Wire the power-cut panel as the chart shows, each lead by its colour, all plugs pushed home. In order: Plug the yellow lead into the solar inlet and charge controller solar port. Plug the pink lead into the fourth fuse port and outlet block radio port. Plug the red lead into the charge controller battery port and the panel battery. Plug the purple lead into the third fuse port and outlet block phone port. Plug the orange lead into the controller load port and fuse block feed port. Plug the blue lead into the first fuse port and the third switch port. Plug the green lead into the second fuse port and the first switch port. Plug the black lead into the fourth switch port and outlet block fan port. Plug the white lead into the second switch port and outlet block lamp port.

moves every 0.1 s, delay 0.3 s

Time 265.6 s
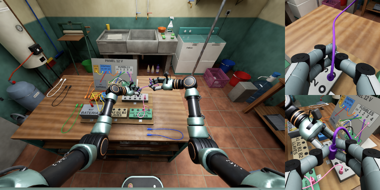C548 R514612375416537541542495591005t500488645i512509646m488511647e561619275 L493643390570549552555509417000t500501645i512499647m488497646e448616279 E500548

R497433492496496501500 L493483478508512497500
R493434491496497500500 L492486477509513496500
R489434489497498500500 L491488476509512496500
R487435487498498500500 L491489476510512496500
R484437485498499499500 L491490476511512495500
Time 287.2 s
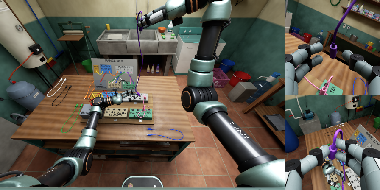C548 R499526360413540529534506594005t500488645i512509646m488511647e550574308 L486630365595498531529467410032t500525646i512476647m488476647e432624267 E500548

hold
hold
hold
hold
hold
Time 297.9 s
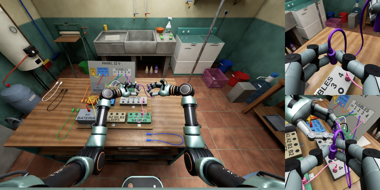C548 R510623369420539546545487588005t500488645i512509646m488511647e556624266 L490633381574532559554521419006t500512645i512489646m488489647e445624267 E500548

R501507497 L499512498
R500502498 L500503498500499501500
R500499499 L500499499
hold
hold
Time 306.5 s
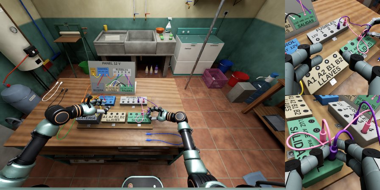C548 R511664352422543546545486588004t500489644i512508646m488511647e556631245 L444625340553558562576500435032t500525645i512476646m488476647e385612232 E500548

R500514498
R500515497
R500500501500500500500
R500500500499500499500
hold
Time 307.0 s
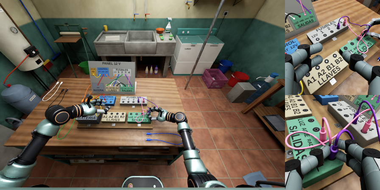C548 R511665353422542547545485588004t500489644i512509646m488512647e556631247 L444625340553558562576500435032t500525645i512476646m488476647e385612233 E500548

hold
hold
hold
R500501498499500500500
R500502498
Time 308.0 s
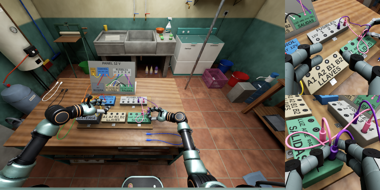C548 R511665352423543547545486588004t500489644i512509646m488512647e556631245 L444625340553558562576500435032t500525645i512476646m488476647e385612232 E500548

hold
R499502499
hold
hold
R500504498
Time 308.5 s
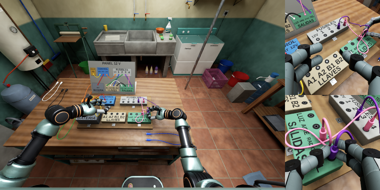C548 R510664352428554544542484589004t500489644i512509646m488512647e553631247 L444625340553558562576500435032t500525645i512476646m488476647e386612232 E500548

R500507498
R500509498499500500500
R500511497
R500513497
R500513498
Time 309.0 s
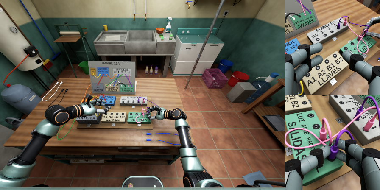C548 R510665352428554544543484589004t500489644i512509646m488512647e553631247 L444625340553558562576500435032t500525645i512476646m488476647e385612232 E500548

R501514497
R501515497
hold
R501515498
hold
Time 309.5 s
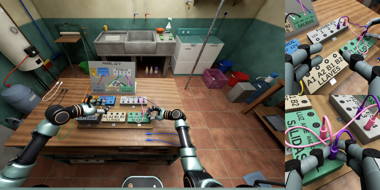C548 R510666353428553545543484589004t500489644i512509646m488512647e553631248 L444625340553557562576500435032t500525645i512476646m488476647e386612233 E500548

hold
R500509498498500499500t500515493m500484494 L502500505499502499500
R500503498499500500500t500509496i500494497m500490496 L503500508499504497500
R500503499t500497500i500504500m500501499 L505498511500506496500
R500503499t500490502i500511501m500507500 L506496510500507495500
Rt500489502i500512501m500508500 L507493508501507495500
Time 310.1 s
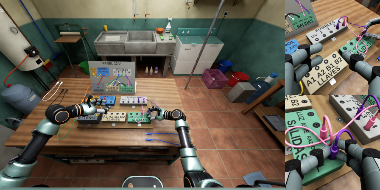C548 R510666353428553545543483589004t500489644i512509646m488512647e553631247 L444625341556557560574498433032t500525645i512476646m488476647e386613234 E500548

R502500498t500490502i500511501m500508501 L508492508502507494500
R511490494t500496500i500505500m500504500 L508491507502507494500
R521480489i500501500m500501500 L508491506502507494500
R526466486t500501500i500499500 L508489505503507495500
R526455487 L509488505503506495500
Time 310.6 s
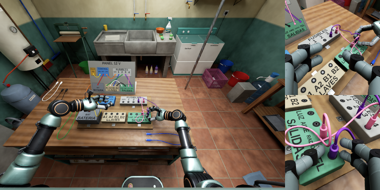C548 R511666351428553544543484589025t500478646i512521647m488520647e553631246 L448622345567550554566492425032t500525645i512476646m488476647e390615239 E500548

R521451497497502500500i500499500 L509488505503506494500
R516454511493504499500t500495500i500504500m500505500 L507489505504506494500
R517467530488510497500t500487500i500513500m500513500 L506489506504506494500
R521483544483516496500t500483500i500517500m500517500 L506488505504506494500
R524489551480520495500 L507487505504506494500
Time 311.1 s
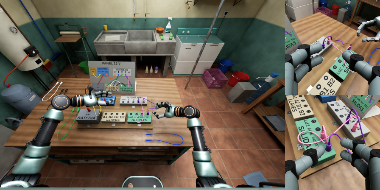C548 R523644349429556544546488588026t500478646i512521647m488521647e565631247 L452616349579539547554490416032t500525645i512476646m488476647e394618247 E500548

R525488551479522495500 L507487504504505494500
R526483547480525495500 L507485503505505494500
R527478544481527495500 L506485502505505494500
R527473539482527494500 L506485502505505494500
R527468536483528494500 L505486502505505494500
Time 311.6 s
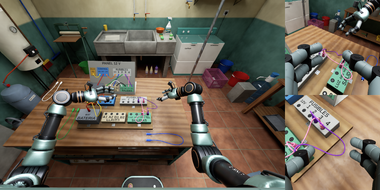C548 R535637372448574542571510570058t500462646i512537647m488537647e565623268 L456610351587528541545491411032t500525645i512476646m488476647e397618251 E500548

R526463530484530494500 L505485502506505494500
R525460525486530494500 L505485502506504494500
R525454519488531493500 L505484501505504494500
R524452514489530492500 L504485501505504494500
R518459508492524493500 L503488501505503495500
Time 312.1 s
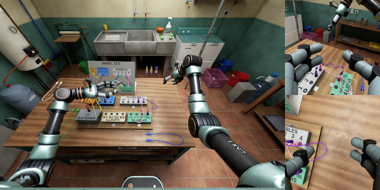C548 R550622391476591535596517520059t500461646i512538647m488538647e562601294 L458602353593514535536495407032t500525645i512476646m488476647e401618256 E500548

R512471503495517495500 L502491500503502497500
R507486500498509498500 L502495499
R503494499500503499500
L501499499501500500500
hold
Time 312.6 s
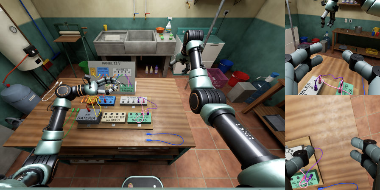C548 R560602397500597525597507475059t500461646i512538647m488538647e559575308 L460596354595504531531499405032t500525645i512476646m488476647e403618260 E500548

hold
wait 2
L501499498
L501500497
hold
hold
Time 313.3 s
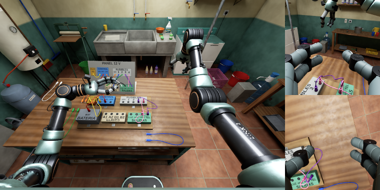C548 R560602397500597525597506475059t500461646i512538647m488538647e559576308 L460596354595503531531500405032t500525645i512476646m488476647e403618260 E500548

hold
Rt500498501i500502501m500502501
Rt500489502i500511502m500511502
Rt500478503i500523503m500523503
Rt500469500i500531500m500531500
Ri500523499m500523499
Ri500516497m500516497
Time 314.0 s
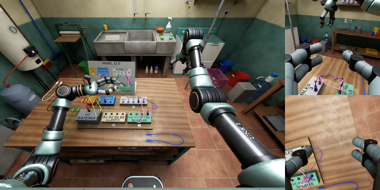C548 R560602397500597525597506475071t500456647i512543648m488543648e559576308 L460596354595504531531500405032t500525645i512476646m488476647e403618260 E500548

Rt500492498
hold
Rt500498499
B500502500
B501506501
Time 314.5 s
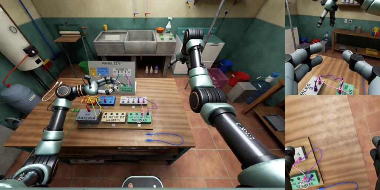C548 R560602397500597525597506475126t500426646i512573647m488573647e559576308 L460596354595504531531500405032t500525645i512476646m488476647e403618260 E500548

R500499498 B502513503
Rt500499500 B503521505
B504529507
B506535509
B507541510
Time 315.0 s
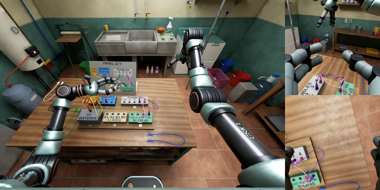C548 R560602397500597526597507475126t500426646i512574647m488573647e559576308 L460596354595504531531500405032t500525645i512476646m488476647e403618260 E500548

B507547511
B507552512
B508557514
B509562515
B510566516
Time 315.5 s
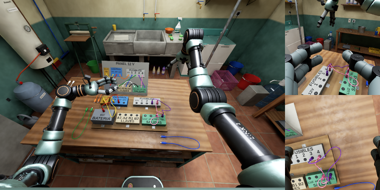C548 R560602397500597525597506475126t500425646i512574647m488573647e562576307 L460596354595504531531500405032t500525645i512476646m488476647e406618259 E500548

R496499499 B510568516
B510570517
B510572517
B510571517
B510574518
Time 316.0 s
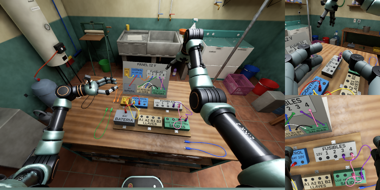C548 R560602397500597525597506475126t500425646i512574647m488573647e564576306 L460596354595504531531500405032t500525645i512476646m488476647e407618259 E500548

L499499499 B510571517
B510571517
B510568516
B510565516
B509562515
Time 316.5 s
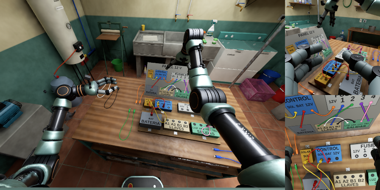C548 R560602397500597525597506475126t500425646i512574647m488573647e563576307 L460596354595503531531500405032t500525645i512476646m488476647e407618259 E500548

B508557514
B508553513
B507547511
B506542510
B505535508
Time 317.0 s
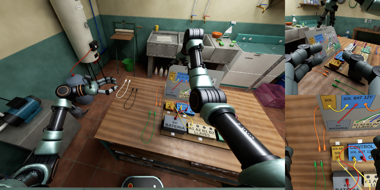C548 R560602397501597525597506475126t500425646i512574647m488573647e563576307 L460596354595503530531500405032t500525645i512476646m488476647e407618259 E500548

B504528507
B503520505
B502513503
B501506501
hold
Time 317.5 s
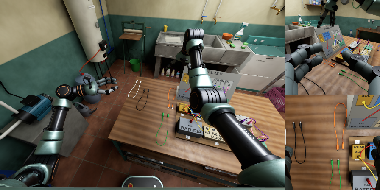C548 R560602397501597525597506475126t500425646i512574647m488573647e560576307 L461596354595503530531500405032t500525645i512476646m488476647e405618259 E500548

hold
hold
hold
hold
R500500498 L500500499
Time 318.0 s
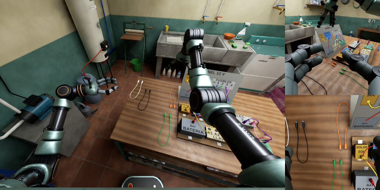C548 R560602397500597525597506475126t500425646i512574647m488573647e559576308 L460596354595504530530500405032t500525645i512476646m488476647e403618260 E500548

R501504498e500503501 L501504499e502505502
R502511498e500510501 L501511498e501513502
R501519498e500517501 L501518498e501520502
R500523499e500520500 L500523499e502522502
R500527499e500522500 L500527499e503523501
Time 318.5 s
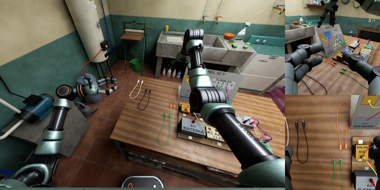C548 R560603397500597526597506475126t500425646i512574647m488573647e559576308 L460597354595504531531500405032t500525645i512476646m488476647e403619260 E500548

R500524498e500521500 L500524499e503522501
R501521498e500519501 L501520498e502521502
R501518498e500517501 L501518498e502520503
R501519498e500518501 L501519499e502520502
R500519498e500518501 L500519499e502520502
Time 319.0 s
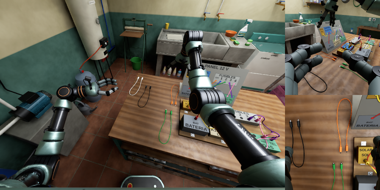C548 R560604397500597525597506475126t500425646i512574647m488573647e559577307 L460598354595503530531500405032t500525645i512476646m488476647e404619259 E500548

R500519499e500517501 L500518499e501520502
R500519499e500518501 L500519499e501521502
R501519498e500518501 L501520499e502521502
R501518498e500517501 L501518498e501520502
R501514498e500515502 L501513498e500519503
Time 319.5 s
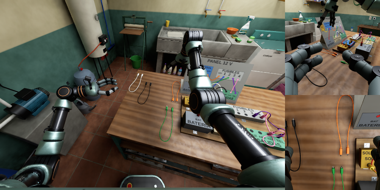C548 R560604397500597526597506475126t500425646i512574647m488573647e559577308 L460598354595503531531500405032t500525645i512476646m488476647e404619259 E500548

R500505499e500507502 L500505499e500512504
hold
hold
hold
R501500498
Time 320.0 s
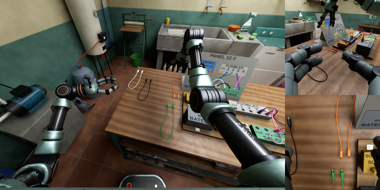C548 R560602397500597526597506475126t500425646i512574647m488573647e559575308 L460596354595504531531500405032t500525645i512476646m488476647e403618260 E500548

R501501498t500503500i500498500m500498500
R499510493497500500500t500511500i500489500m500490500
R496523485493501500500t500512500i500489500m500489500
R493538477490501500500t500510499i500490499m500490499
R492547473488501501500t500508499i500490499m500490499
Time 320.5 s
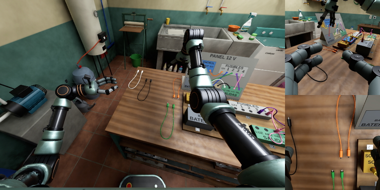C548 R560603397500597525597506475126t500426646i512572647m488572647e559576308 L460596354595504531531500405032t500525645i512476646m488476647e403618260 E500548

R492554471487501501500t500506500i500489500m500489500
R493554474488501500500t500506500i500488500m500488500
R496545481492501500500t500506500i500488500m500488500
R498534489496501500500t500507499i500489496m500488496
R500519494t500507500i500489492m500489492
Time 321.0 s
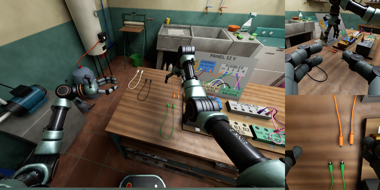C548 R556629383500600503596501472094t500442646i512553647m488553647e556588303 L460596354595504531531500405032t500525645i512476646m488476647e403618260 E500548

Rt500508500i500494495m500494495
Rt500509497i500496495m500497495
Rt500509494i500499498
Rt500504497i500499499m500499499
Rt500505502i500495499m500495499
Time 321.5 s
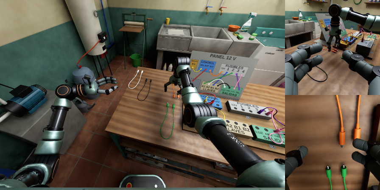C548 R555638380500600500596500472071t500451646i512539641m488539641e556591301 L460596354595504531531500405032t500525645i512476646m488476647e403618260 E500548

Rt500502498i500500499m500500499
R501499499t500504499i500499500m500498500
Rt500507497i500497499m500496499
Rt500500496i500502500m500502500
hold
hold
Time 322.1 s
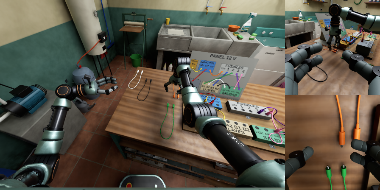C548 R555638380500600500596500472058t500461641i512536639m488536638e556591301 L460596354595504531531500405032t500525645i512476646m488476647e403618260 E500548

R500512499
R500524500
R500528499
R501522499
R505512497
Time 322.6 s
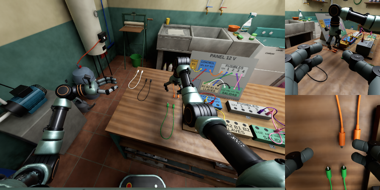C548 R555640381500600500596500472060t500461637i512538638m488538638e556591301 L460596354595503531531500405032t500525645i512476646m488476647e403618260 E500548

R510504496
R514500494
R514500494
R509499496
hold
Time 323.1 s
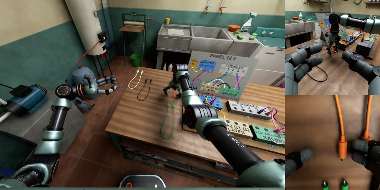C548 R557650380500600500596500472060t500461637i512538638m488538638e557593300 L460596354595503531531500405032t500525645i512476646m488476647e403618260 E500548

hold
Rt500502498i500496494m500496494
Rt500512492i500488492m500488492
Ri500488493m500488493
Ri500489497m500489497
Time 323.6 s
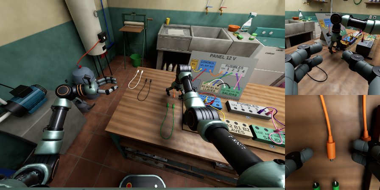C548 R561650379500600500596500472060t500461637i512538638m488538638e559595299 L460596354595504531531500405032t500525645i512476646m488476647e403618260 E500548

Rt500504498i500494499m500494499
Rt500502500i500495500m500495500
Rt500502500
Rt500505500i500498500
hold
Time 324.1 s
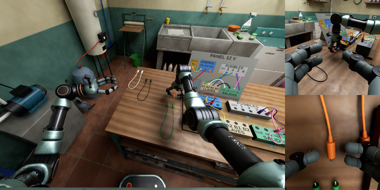C548 R561650379500600500596500472034t500473629i512524631m488524631e559595299 L460596354595504531531500405032t500525645i512476646m488476647e403618260 E500548

R500503499
R499506499
R499507499
R500505499
R500502499
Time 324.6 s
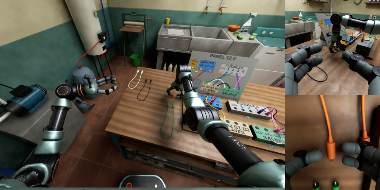C548 R561651379500600500596500472027t500478629i512521631m488521631e559595299 L460596354595504531531500405032t500525645i512476646m488476647e403618260 E500548

R500500499
hold
Rt500502500i500496500m500496500
Rt500503500i500495500m500495500
Ri500495500m500495500
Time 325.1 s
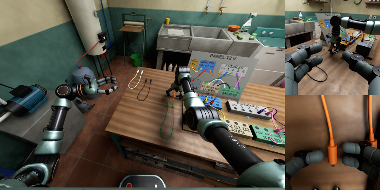C548 R560653379500600500596500472026t500478629i512521631m488521631e559595299 L460596354595504531531500405032t500525645i512476646m488476647e403618260 E500548

Rt500503500i500495500m500495500
Rt500503500i500495500m500495500
Rt500503500i500495500m500495500
Rt500504500i500495500m500495500
Rt500504500i500495500m500495500
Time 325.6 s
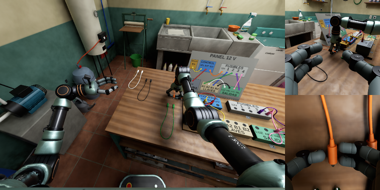C548 R560653379500600500596500472016t500482629i512515631m488515631e559595299 L460596354595504531531500405032t500525645i512476646m488476647e403618260 E500548

Rt500499500i500499500m500499500
Rt500504497i500496497m500496497
Rt500509494i500492495m500492495
Rt500514491i500490493m500490493
hold
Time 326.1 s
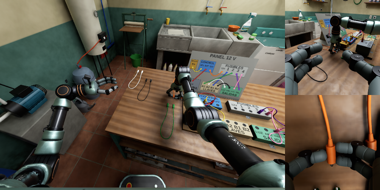C548 R560653379500600500596500472011t500483630i512511631m488511631e559595299 L460596354595504531531500405032t500525645i512476646m488476647e403618260 E500548

Rt500513493i500489495m500489495
Ri500489495
hold
Ri500489494m500489494
hold
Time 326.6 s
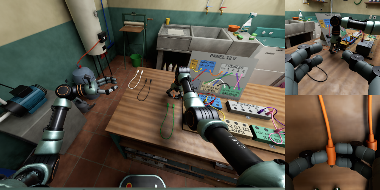C548 R560653379500600500596500472008t500485628i512510630m488510630e559595299 L460596354595503531531500405032t500525645i512476646m488476647e403618260 E500548

R501495498e500494501 L501495498e502496501
R501488498e500487501 L501489498e502489501
R501481499e500480502 L500482499e502482502
R500476498e500477502 L500477499e501479503
R500472498e500477502 L500472499e500478504
R500476498e500477502 L501475499e501479503
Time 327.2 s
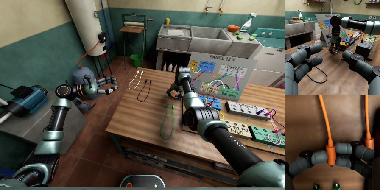C548 R560653379500600500596500472008t500485629i512510630m488510630e559596299 L460596354595504531531500405032t500525645i512476646m488476647e403619260 E500548

R500477499e500476502 L501477499e501479502
R501478499e500476502 L501478498e502479501
R501478498e500476501 L500477498e501479502
R501480498e500477501 L500479498e502479502
R500478498e500476502 L500478499e502479502
